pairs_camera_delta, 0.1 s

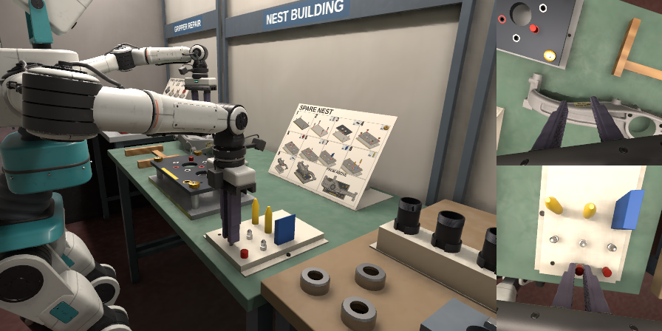R -39 154 703, 0 95 30, 55 25 -80, 16. L -191 -190 1296, 0 95 30, -85 -16 50, 44. Base. Camera 384, 0 -95 -30

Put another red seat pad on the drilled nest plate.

R: position x=-2 y=-41 z=-4 rotation rx=+0.0 ry=+0.0 rz=+0.1 grip=-16 | L: position x=+0 y=+0 z=+0 | base forward=+0 left=+0 turn_left=+0.0
